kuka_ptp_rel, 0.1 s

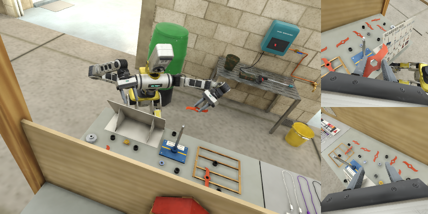R joints 151 55 -106 87 -72 81 19, 481 -287 430, 71 19 -68, 26 -97 0, 60. L joints 114 38 -76 60 -49 93 -45, 518 156 357, 9 -72 -68, -99 -13 0, 41. Torso joints 253. Base. Camera 1303 -508 1169, -67 34 -66, 30 94 18

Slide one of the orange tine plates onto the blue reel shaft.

R: PTP_REL {A1 0.09, A2 0.02, A3 0.03, A4 0.09, A5 0.00, A6 0.05, A7 0.07}
L: PTP_REL {A1 0.03, A2 0.12, A3 0.03, A4 0.18, A5 0.02, A6 -0.03, A7 0.07}
L: GRIP(31.1)
SET_base({forward 10.0, left -0.1, turn_left -2.34})
